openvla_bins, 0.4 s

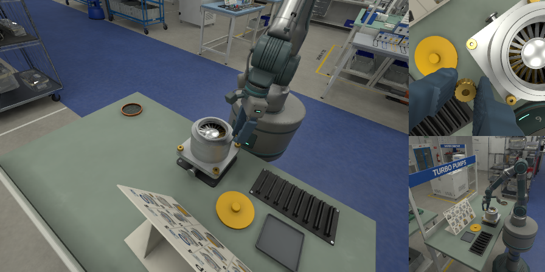R 108 -7 608, -21 76 62, -5 -64 77, 24. Base. Camera 647, 10 -72 -69

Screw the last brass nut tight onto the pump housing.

105 87 160 118 171 166 0 128 128 128
